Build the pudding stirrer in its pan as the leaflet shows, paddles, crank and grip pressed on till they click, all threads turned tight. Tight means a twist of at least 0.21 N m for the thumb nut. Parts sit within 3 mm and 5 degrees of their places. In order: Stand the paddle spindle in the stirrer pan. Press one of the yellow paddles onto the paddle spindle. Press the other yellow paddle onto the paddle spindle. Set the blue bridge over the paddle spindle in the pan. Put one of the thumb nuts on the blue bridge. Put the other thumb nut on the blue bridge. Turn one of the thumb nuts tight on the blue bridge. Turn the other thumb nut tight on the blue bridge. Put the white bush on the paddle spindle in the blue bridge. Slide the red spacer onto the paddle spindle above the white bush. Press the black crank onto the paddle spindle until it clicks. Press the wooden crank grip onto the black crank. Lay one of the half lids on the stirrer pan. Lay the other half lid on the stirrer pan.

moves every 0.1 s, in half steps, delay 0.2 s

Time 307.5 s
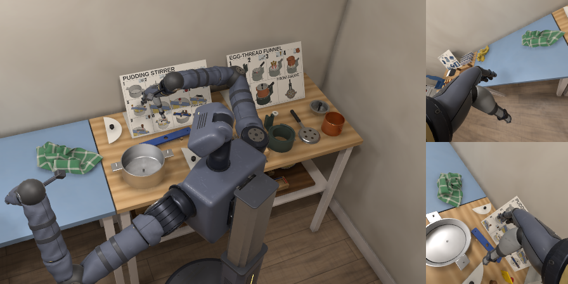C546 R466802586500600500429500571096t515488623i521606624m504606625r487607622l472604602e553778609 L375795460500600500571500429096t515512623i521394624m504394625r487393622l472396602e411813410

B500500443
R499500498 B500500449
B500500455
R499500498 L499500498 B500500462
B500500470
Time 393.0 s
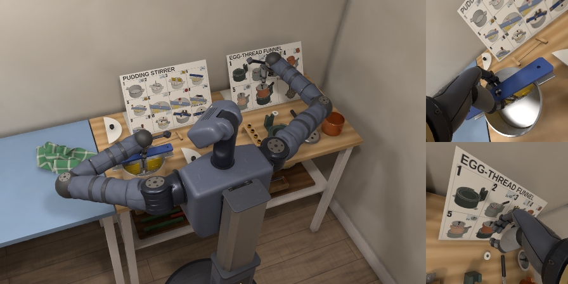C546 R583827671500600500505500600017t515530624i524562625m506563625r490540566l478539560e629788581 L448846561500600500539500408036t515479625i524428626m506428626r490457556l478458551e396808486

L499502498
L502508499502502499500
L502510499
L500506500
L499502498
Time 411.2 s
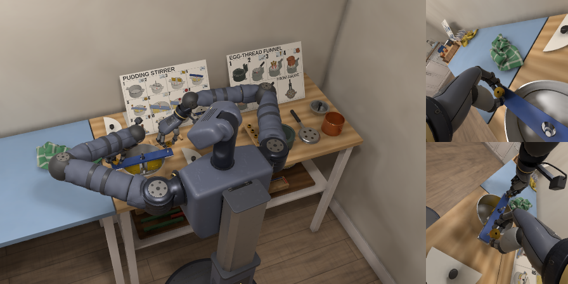C546 R475843572500600500411500454020t516530624i524566625m506565625r490543556l478542551e573792601 L422847549501600500599499485021t516472624i524436625m506436625r490457556l478458551e395784486

hold
Lt500491498i499505499m500505498
R500500500
R498504501
R497510500500498500500
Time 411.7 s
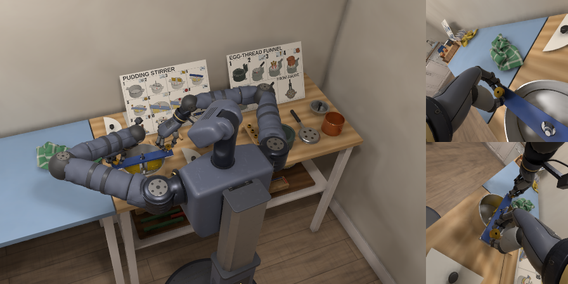C546 R475845571500600500411500454020t516530624i524566625m506565625r490543556l478542551e573791601 L422847549501600500599499485021t516472624i524436626m506436625r490457556l478458551e395783486

R499512498
R500510500
hold
hold
hold
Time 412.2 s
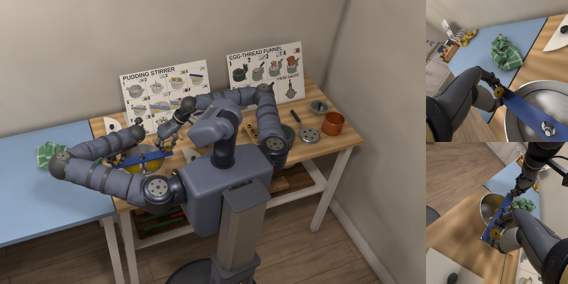C546 R475847571500600500412500453020t516530624i524566625m506565625r490543556l478542551e573793601 L422847550501600500599499485021t515472624i524436626m506436625r490457556l478458551e395783486

R502504499t499513497i498493498m501493498 L500504500t501487497i499506498m499506498
R500508497 L500508500498508501500t501486497i499507498m499507498
R499506498t500514496 L500506500498548501500t501486496i499508498
R500502500500502500500 L500502500500592500500
R500502500502506499500 L500502497502610499500
R500502500502512499500 L500502497502610499500e497512375
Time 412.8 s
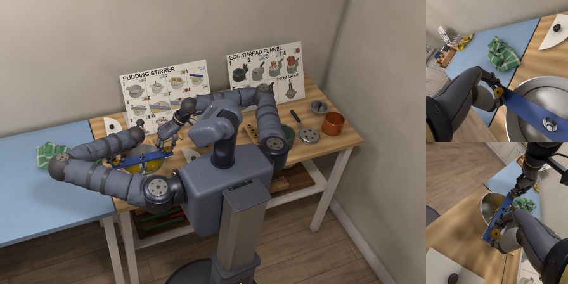C546 R475848571499600500412499453020t515530624i523565625m507565625r490543556l478542551e572793601 L422848550500600499592500460020t515472624i524437625m505436625r490457556l478458551e393784476

R500502500500534500500e504478499 L499502498502596499500
R501500502500560500500e507478500 L500500500502580499500
R500502500500570500500 L500502500502574499500
R500502500500572500500 L502502499499572498500
R501500502500572500500t503514496 L502502499499570498500
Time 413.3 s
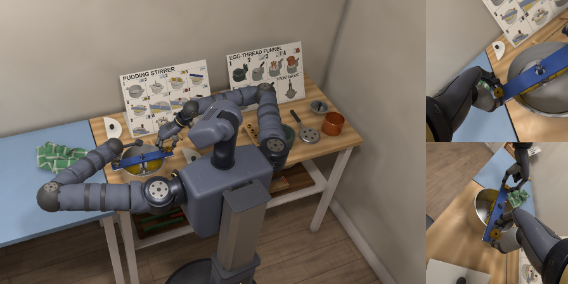C546 R475848571500600501401500485020t514530624i523565625m507565625r490543556l478542551e574790601 L422848549499600500525500403020t516471624i525436626m505437625r490457556l478458551e394787453

R501502502500570500500 L500502500500570497500
R500502500500570500500 L500500500500570497500
R500502500500572500500 L500500500500572500500e497490522
R498500501500572500500 L500502500500572500500
R498502501499576498500e429502488 L500502500500576500500
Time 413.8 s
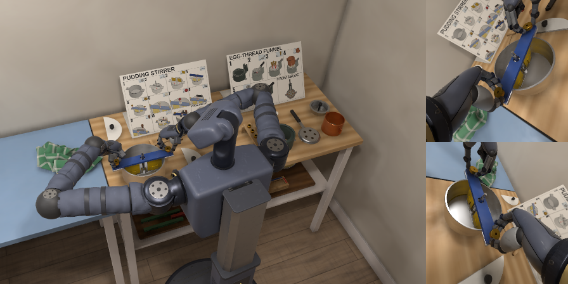C546 R475848571500600500414500550020t515529624i523565625m507564625r490543556l478542551e565792600 L422848549500600500459500409020t515471624i525436626m505436626r490457556l478458551e394786453

R498502501499590498500 L500502500499590498500
R498502501500602497500e404506472 L500502500499602498500e496494582
R500502500500610497500e400466462 L500500500500610500500e499492548
R500502500500614497500e403428453 L500500500500614500500e509494606
R501500502500616497500e417450452 L500502500497616500500
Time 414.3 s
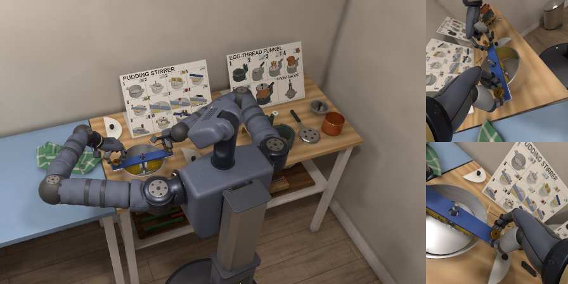C546 R475848571499600499481500598020t515529624i523564625m507564625r490543556l478542551e542790593 L422848549500600500404500470020t515471624i525436626m505436626r490457556l478458551e393786471

R501500502499610498500 L500500500498608501500
R501500502499574498500e463514477 L501500502498574501500
R501500502499536498500 L501500502498536501500m501507497
R503500500500520500500 L500500500501518502500
R500500500499516498500e494494495 L500500500500514500500
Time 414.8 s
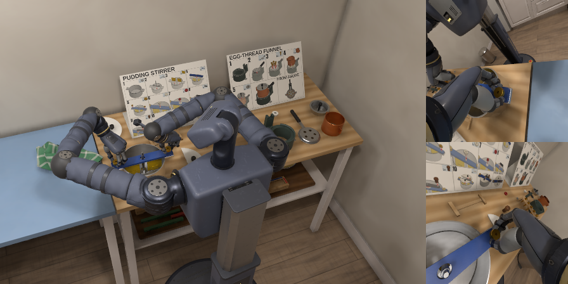C546 R475848571500600500563500578021t515528624i523564625m507564625r490543556l478542551e528786585 L422848550501600500417501555020t515471624i525437626m505437626r490457556l478458551e396785491

R501500502499516498500 L500500500500514500500
R501500502500516500500 L499500498500516500500
R501500502497516500500i500496499m499494498e495496496 L500500500498516501500
R501500502497516500500 L500500500498516501500
R501500502500516500500e494492495 L500500500501516502500
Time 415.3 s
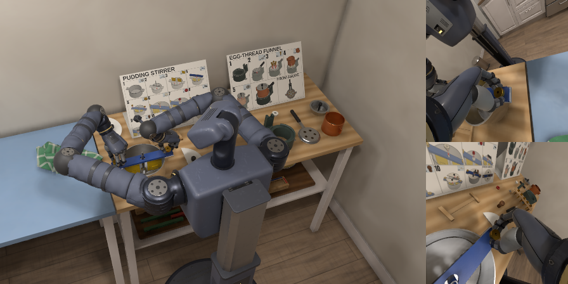C546 R475848571500600501574499567021t515528624i523564625m507563625r490543556l478542551e526786584 L422848549501600500426501567020t515471624i525437626m506436625r490457556l478458551e397785494

R501500502499516498500 L500500500501514502500
R498504491496510498500e487456482 L500500500500514500500e504492509
R500506487495510496500e469378445 L500500500500516500500
R503500500498518501500e467360425 L500500500500516500500t502486497i498508497
R502498506500522503500i498493498 L499500498500516500500
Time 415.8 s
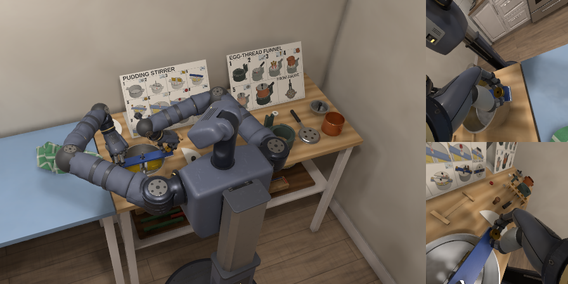C546 R474849571501600500582499557020t516530624i524566625m506564625r490543556l478542551e522772578 L422848550500600500437500577020t515471624i525437626m506436625r490457556l478458551e398784497

R501498504498516501500t501509498i499496499m500496499 L499500498500514500500t501491498i498505498m500505498
R502500506t501502500i500499500m500499500 Lt501497499i500500501m500501500
R502500503500502500500t501500500i501502500m500501500 Lt501500499i501498500m500499500
Rt502499500i501504501m500503500 Lt501502500i501497500m500497500
Rt502498499i500505500m500504499 Lt501503500i500496500m500496500
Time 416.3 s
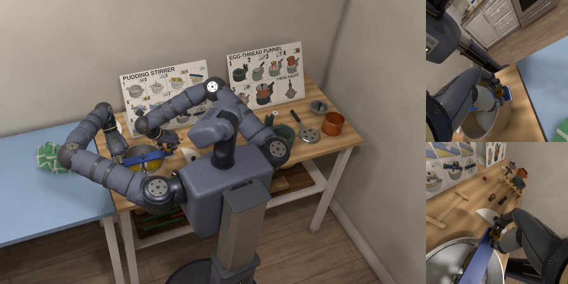C546 R475848571500600500589500546022t515527625i524565625m506564625r490543556l478542551e520764573 L422848550500600500445500584022t515473624i524436626m506436626r490457556l478458551e399784498

Ri500503500m500504500 Lt501504500i500494500m500495500r500501501l500501501
Lm500496500r500502504l501502503
Rt500499500 Lt500501500i499497500l501502506
Li499499500r500501506l500501503
Ll501502503
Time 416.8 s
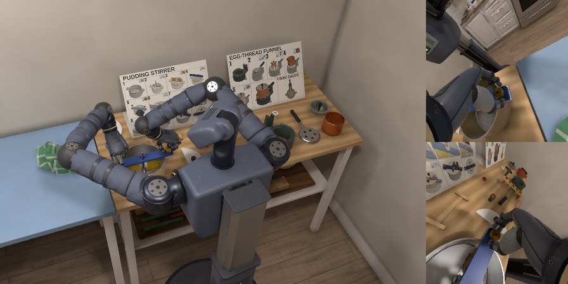C546 R475848571500600500589500546029t517524624i525569625m506568625r490543556l478542551e520764573 L422848549500600500445500584032t515477624i525430625m506430626r490458558l478459553e399784498

Rt499500500m500502500r500498504l501498502 Ll501502503
Ri499501500r500499503l500499503 Lr500500502
R500500500t499500500r500498507l501498505 Lr500500502
R500500500500486500500r500500504l500499503e506506508 L500498500500486500500r500500502
R502498499500444500500t499499500r500500504e522526533 L500498500500446500500r500500502l500499501
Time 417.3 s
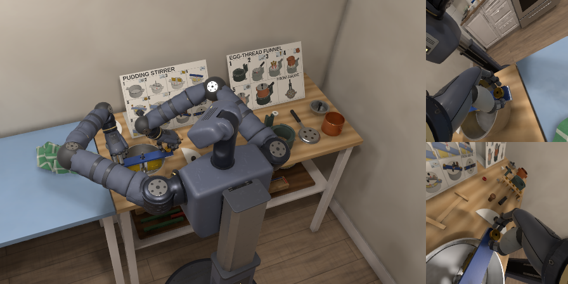C546 R475848571500600500589500546031t516524624i524570625m506570625r490542559l478541553e520764573 L422848549500600500445500584032t515477624i524429625m506429626r490459564l479462558e399784498

R502496499500406500500r500500502l500500502e544550559 L500496500500410500500
R500496500500392500500r500500502e558566569 L502498499500396500500r500501501
R500498500501392502500e562544556 L502498499500394500500
R500500500501392502500r500499502l500500502 L502498499500392500500
R499500498500392500500 L499500498501392502500
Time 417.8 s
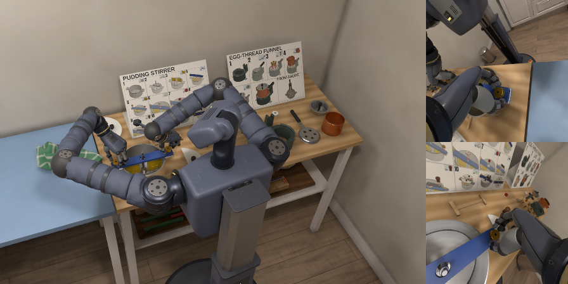C546 R475848571501600500537500593032t515523624i524570625m506570625r490541564l478540557e532775587 L422848549500600499405500530032t515477624i524429625m506429626r490460566l479461559e394785483

R502498499500392500500e584476532 L499500498503394500500e493500400
R503498500498394501500l501499501 L502498499502396499500
R503500500498404501500e586492526 L503498500502406499500
R501500502498416501500 L501500502501418502500
R500500500498422501500e568498514 L500500500501424502500
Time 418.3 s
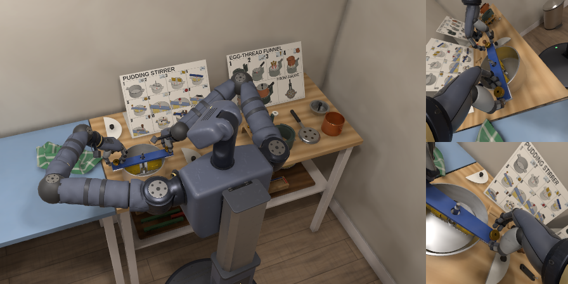C546 R475848571501600500440500580032t515523624i524570625m506570625r490540566l479539559e554771595 L422848549500600499423499436032t515477624i524429625m506429626r490460566l479461559e393786458

R500502500498424501500 L499500498500426500500
R501500502498426501500 L502500499500428500500
R501500502498432501500e529482499 L503500500500432500500e503510490
R500500503498440501500 L501498502502440499500
R498500504500446500500 L497500500500444500500
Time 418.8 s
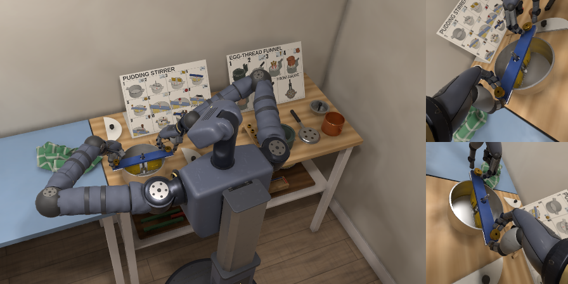C546 R475848571500600501402500519032t515523624i524570625m506570625r490540566l479539560e568769597 L422848549500600499484499401032t515477624i524429625m506429626r490460566l479461559e394787451

R497498502500446500500e509520506 L497500500500446500500
R498500501498444501500e516572518 L501500502501444502500
R501500502498438501500e513596520 L502500503501440502500
R504500505500434500500 L502500503500436500500
R501502502500428500500 L500500500497430500500
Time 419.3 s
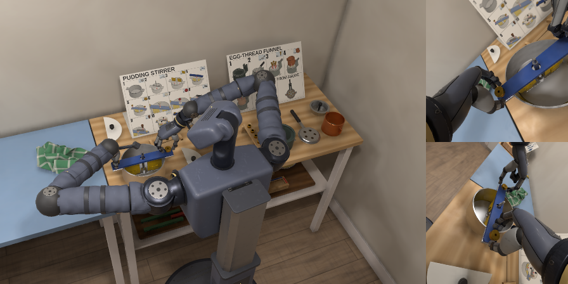C546 R475848571500600500406500465032t515523624i524570625m506570625r490540566l479539560e571780600 L422848549500600500537500407032t515477624i524429625m506429626r490460566l479461559e393786457

R497502500500414500500 L499500498497416500500
R497500500500400500500e428540491 L500500500500404500500e508482611
R500500500500392500500 L501502502498398501500
R500500500500390500500e402512476 L500502500497394500500e524484609
R500500500503390500500 L502502499497394500500e532464601
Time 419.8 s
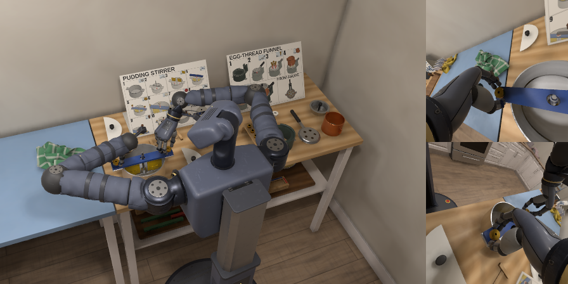C546 R475848571500600500461500408032t515523624i524570625m506570625r490540566l479539560e556794598 L422847549500600501592500461032t515477624i524429625m506429626r490460566l479461559e394783482

R499500498503400500500t500504500i500496500m500495500 L502498499498404501500t500496500i500505500m500506500e534458582
R499500498502442499500 L502496499498442501500
R500500500503482498500t500504500m500495500 L502498499497480500500t499496500i500505500m500506500
R501500502t500504500i500496500m500495500 Lt500501500i500506500m500506500
R501500502502500499500t500499500i500496500m500495500 Li500505500m500503500
